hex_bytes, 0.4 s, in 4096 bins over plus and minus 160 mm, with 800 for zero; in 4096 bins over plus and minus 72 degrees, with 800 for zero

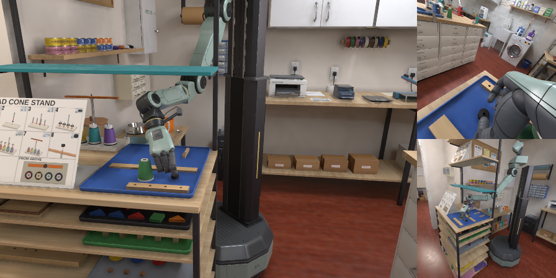R -114 438 990, 25 97 4, 16 0 -99, 22, tips 22 28 129, 23 85 131, 8 53 89, -13 48 80. Base. Camera 1327, 0 31 95, 100 0 0

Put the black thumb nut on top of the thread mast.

7E9800855800800800CF3800800800800800800800800800800800800800800800
